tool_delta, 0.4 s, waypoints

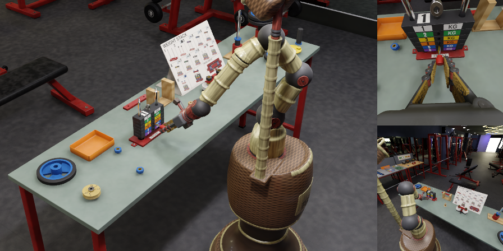R -94 1384 1974, -57 70 42, 61 1 80, 21. Base. Camera 1463, 1 57 82, 100 -1 0

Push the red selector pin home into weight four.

R516500517500500500491
